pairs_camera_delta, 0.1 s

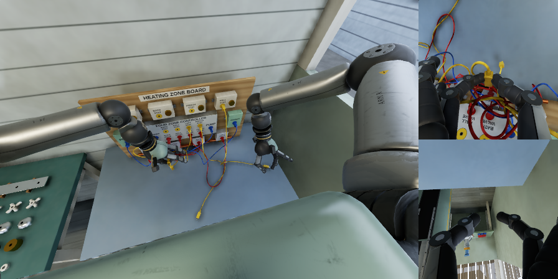R 269 130 636, 27 90 34, 93 -34 16, 25, tips 0 -22 145, 23 102 129, 0 21 146, -23 103 129. L -186 98 632, 21 52 83, -96 28 7, 6, tips 0 13 143, 23 -79 145, 0 -11 146, -23 -77 145. Base. Camera 774, 0 -60 -80

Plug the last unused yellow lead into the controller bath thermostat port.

R: position x=+0 y=+0 z=+0 grip=-1 thumb thumb_x=+0 thumb_y=+0 thumb_z=+0 index index_x=+0 index_y=+0 index_z=+0 middle middle_x=+0 middle_y=+0 middle_z=+0 ring ring_x=+0 ring_y=+0 ring_z=+0 | L: position x=-1 y=-1 z=-6 rotation rx=-1.6 ry=+0.4 rz=-0.3 grip=-6 thumb thumb_x=+0 thumb_y=-35 thumb_z=-24 middle middle_x=+0 middle_y=+50 middle_z=-45 ring ring_x=+0 ring_y=+0 ring_z=+0 | base forward=+0 left=+0 turn_left=+0.0
